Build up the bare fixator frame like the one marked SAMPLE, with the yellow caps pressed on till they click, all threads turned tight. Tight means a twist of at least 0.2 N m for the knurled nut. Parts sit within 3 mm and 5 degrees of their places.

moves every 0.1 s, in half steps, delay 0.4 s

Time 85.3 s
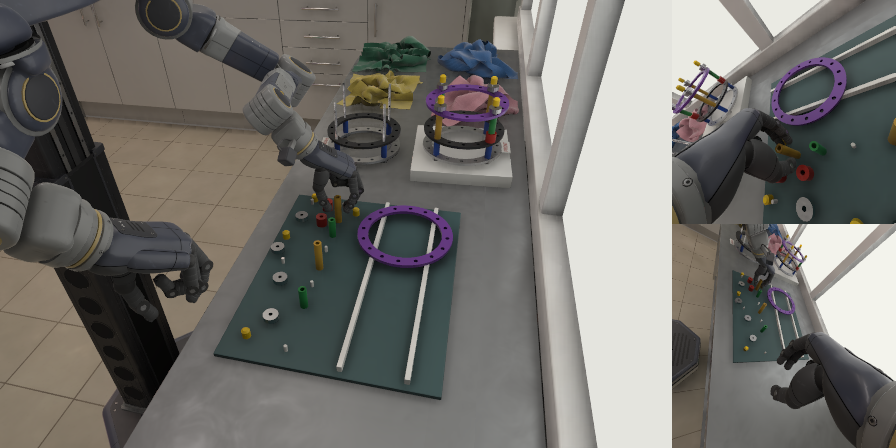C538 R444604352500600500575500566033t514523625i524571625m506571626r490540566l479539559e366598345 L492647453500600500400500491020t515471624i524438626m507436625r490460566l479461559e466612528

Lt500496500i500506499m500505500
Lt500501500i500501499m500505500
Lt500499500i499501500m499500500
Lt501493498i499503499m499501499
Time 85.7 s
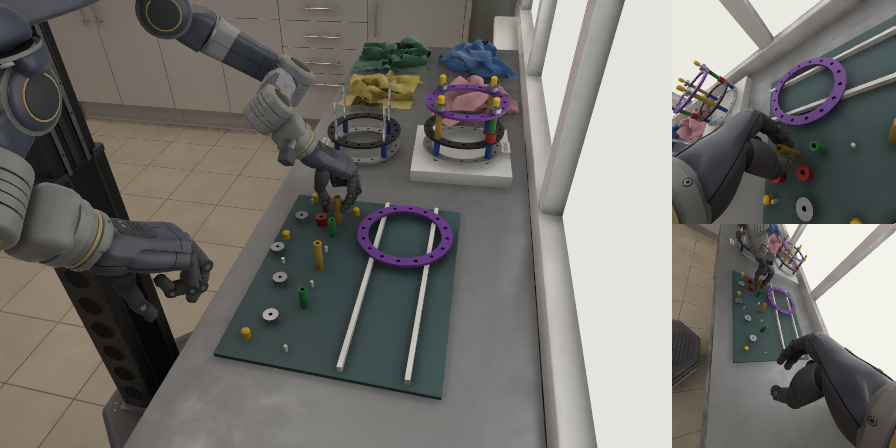C538 R444604352500600500575500566033t514523625i524571625m506571626r490540566l479539559e366598345 L492647453500600500400500491009t515467624i524444626m507441625r490460566l479461559e465612528

Lt501488496i499505498m499502498r500500497l501500498
L499496503t501490497i499505498
L499478503i498506498m500504498r500500497l501500497
L499456503499498498500r500500497l501500497
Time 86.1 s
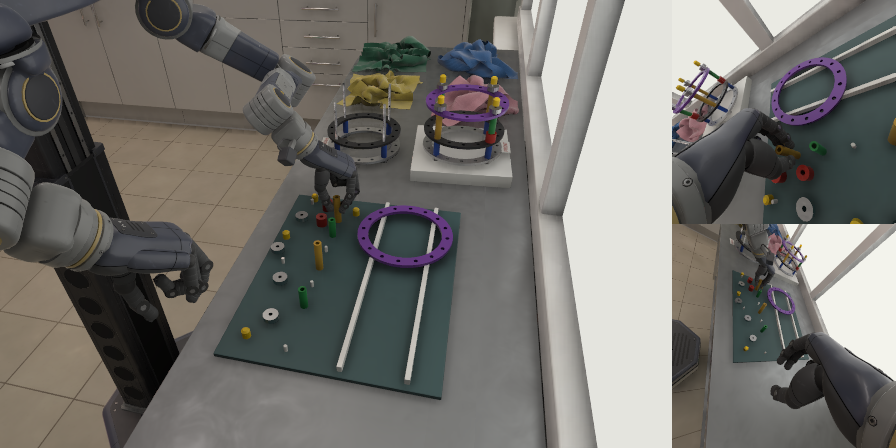C538 R444604352500600500575500566033t514523625i524571625m506571626r490540566l479539559e366598345 L492647453500600500400500491008t515467625i524446626m506444625r490460566l479461559e466612528

L499434509r500500497
L503420518500498500500r500500497l500500498
L514430544501496502500r500500497l500500498e516470522
L524446572500494500500t501491498l500500498e500474552
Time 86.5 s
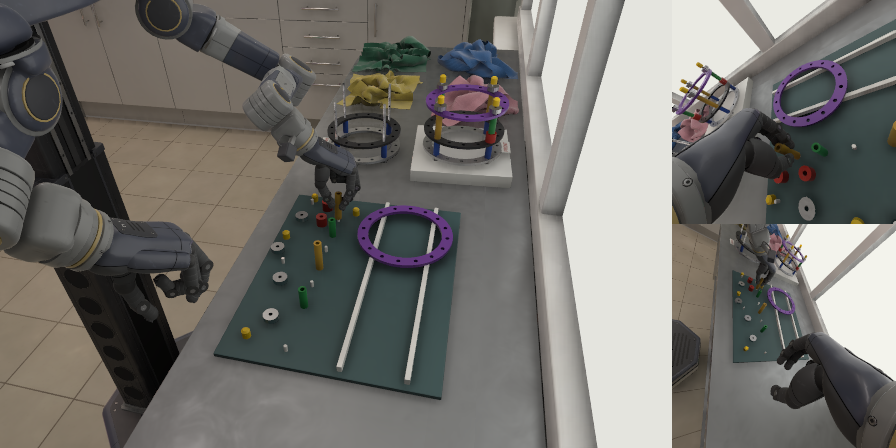C538 R444604352500600500575500566033t514523625i524571625m506571626r490540566l479539559e366598345 L492643454500600500400500490005t515465624i524446626m506444625r490460563l479461557e466611528

L529460590500494500500r500499498l500499498e484484570
L532468595500494500500e474490572
L532472595t501490497i499507497m500504498r499499499l500499499e466492573
L533472594502496499500r499499499l500499499e463490568
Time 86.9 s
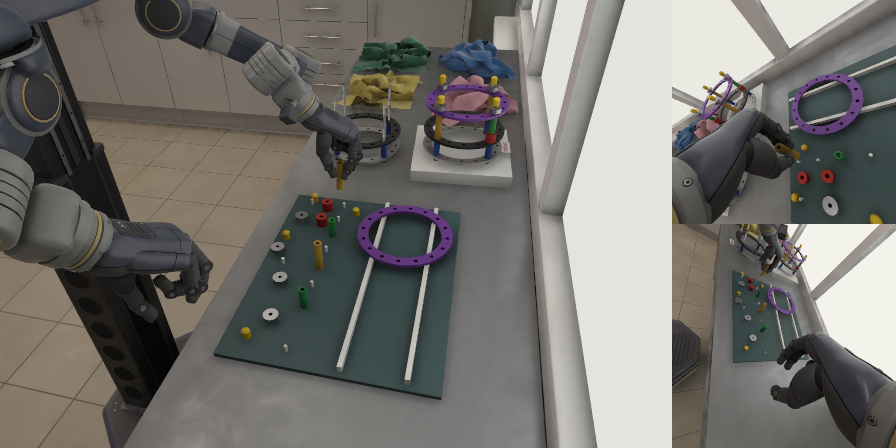C538 R444604351500600500575500566033t514523625i524571625m506571626r490540566l479539559e366598345 L494628460500600500401500488005t515465624i524446626m506444625r491460559l479461554e470606529

L533474594502494499500e461490562
L533474594500492500500t502489496i498506498m500505498r500499499l500499499e460490558
L532472595500494500500r500499499l500499499e460488554
L532472595500494500500t502490497i498505498m500504498e461488547
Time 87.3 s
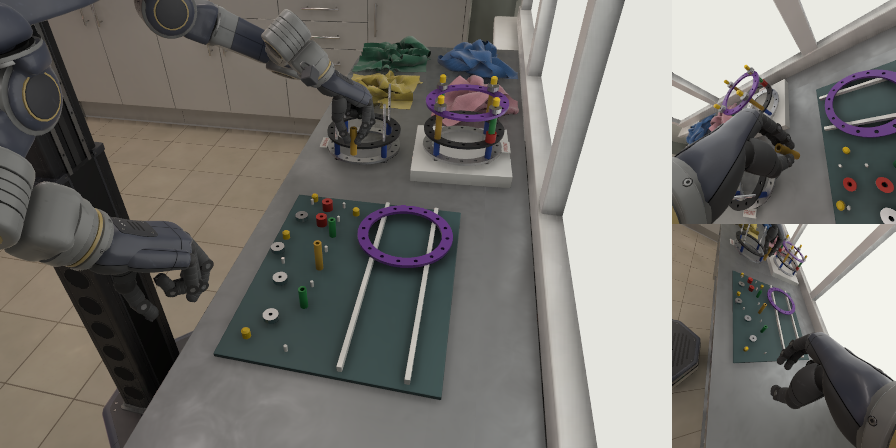C538 R444604352500600500575500566033t514523625i524571625m506571626r490540566l479539559e366598345 L502621481500600500401500484004t514465624i524447625m506444625r490459558l479460552e464604545

L532474595500494500500t502492498r500498499e463488542
L533472593502494499500t501493498m500504499e466488538
L533472593502494499500t502491498e470484532
L533474593499494498500t502490497e471482530
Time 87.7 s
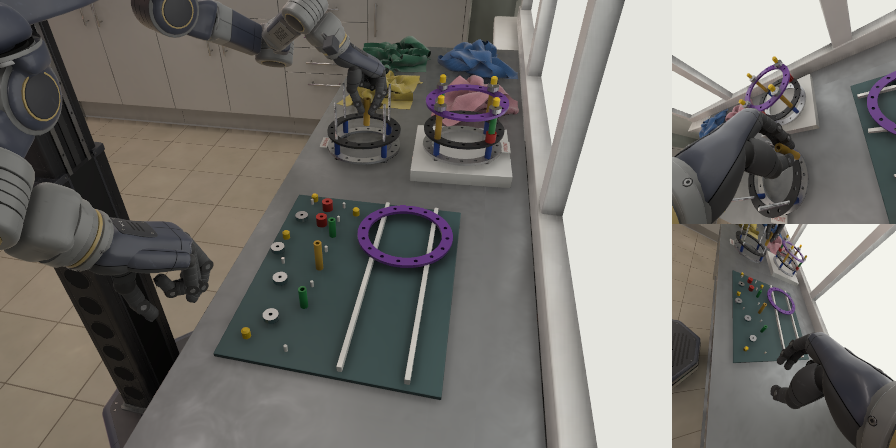C538 R444604352500600500575500566033t514523625i524571625m506571626r490540566l479539559e366598345 L509616501500600500402500480004t514464624i524446626m506444625r490458556l478458551e455601558

L529474590499494498500t502489497i499506498m499504498
L527476584500494500500t502488496m499505497
L523488569
L518502553502496499500i498507498
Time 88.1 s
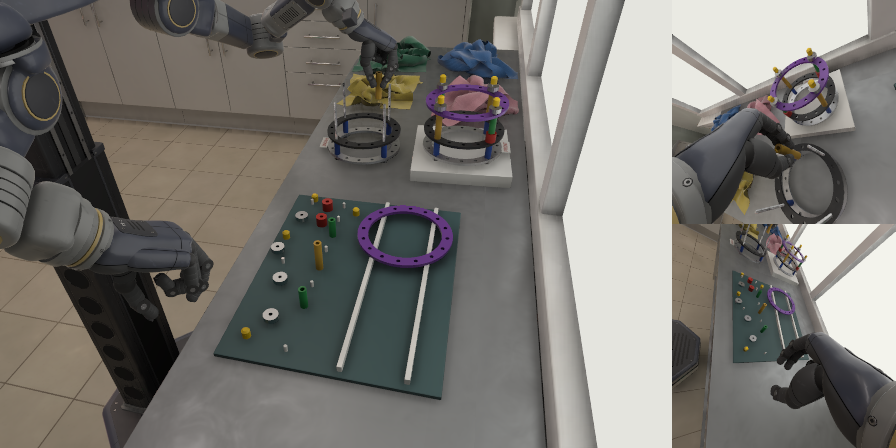C538 R444604352500600500575500566033t514523625i524571625m506571626r490540566l479539559e366598345 L517610522500600500403500475005t514465624i524447625m507444625r490457556l478458551e448598566

L509514531t501491497m500504498
L503522512t501493498i498506498m500503499
L499516503499498498500
hold
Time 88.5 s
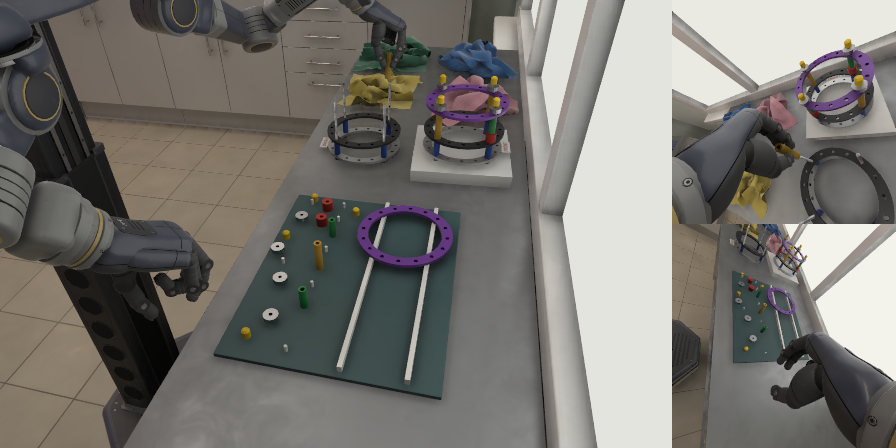C538 R444604352500600500575500566033t514523625i524571625m506571626r490540566l479539559e366598345 L523606538500600500404500472004t515464624i525446626m506444625r490457556l478458551e443595571

L497498499500500500500
hold
hold
L497502497498500496500
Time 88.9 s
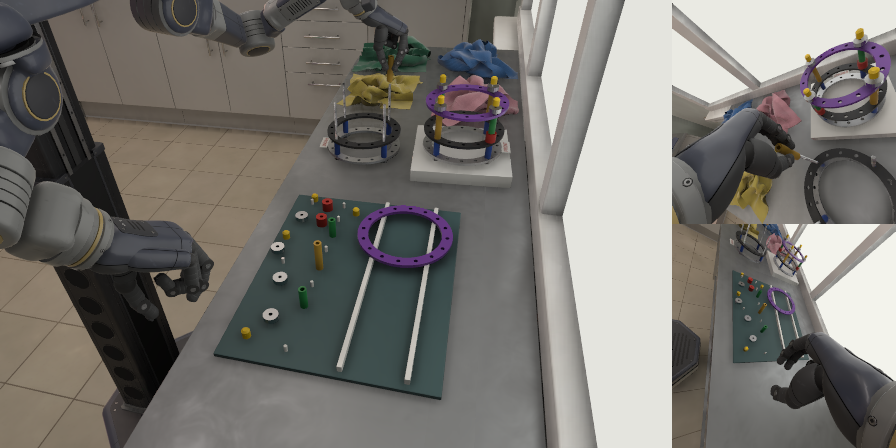C538 R444604352500600500575500566033t514523625i524571625m506571626r490540566l479539559e366598345 L525610541500600500405500470005t515465624i524447626m506444625r490457556l478458551e441597570

L498506494498500494500t501491497m500504498
L497508497498500494500e490506502
L498506501499500498500e493502503
L499506503
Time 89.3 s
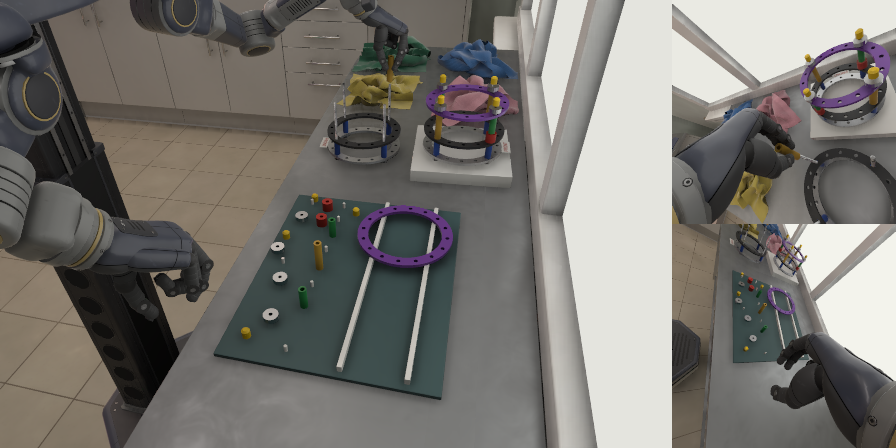C538 R444604352500600500575500566033t514523625i524571625m506571626r490540566l479539559e366598345 L525610541501600500404500470005t515465624i524447626m506444625r490457556l478458551e441597570

L498506501
L498508501t502492498m500503499
L498508501
L496508502
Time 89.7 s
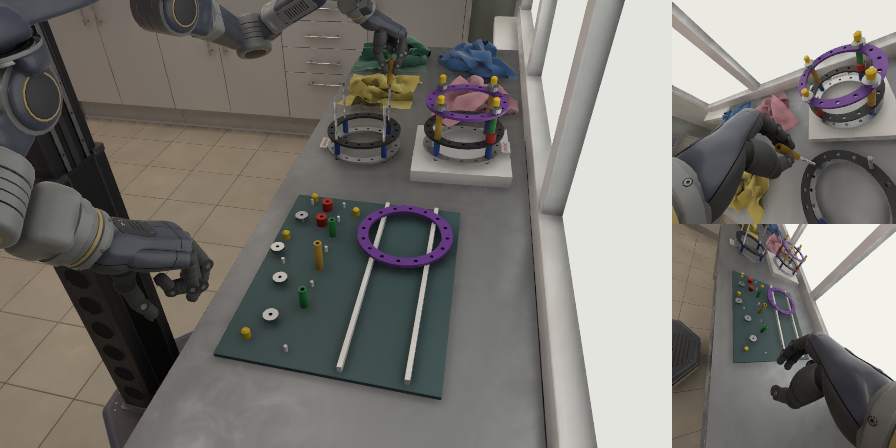C538 R444604352500600500575500566033t514523625i524571625m506571626r490540566l479539559e366598345 L525611540503600499405503470005t514465624i524447626m506444625r490457556l478458551e439599571

L497506499
L497502499
L498500501
hold
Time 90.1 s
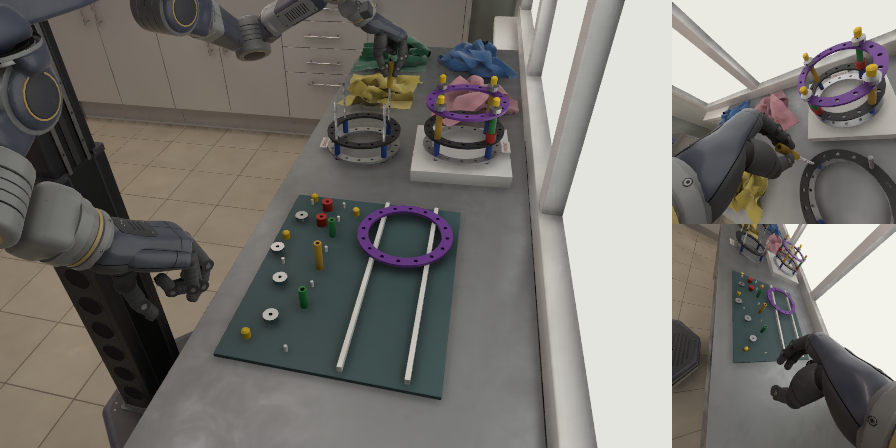C538 R444604352500600500575500566033t514523625i524571625m506571626r490540566l479539559e366598345 L525613541503600499405502470005t515465624i524447626m506444625r490457556l478458551e439600570

hold
hold
hold
L497498499
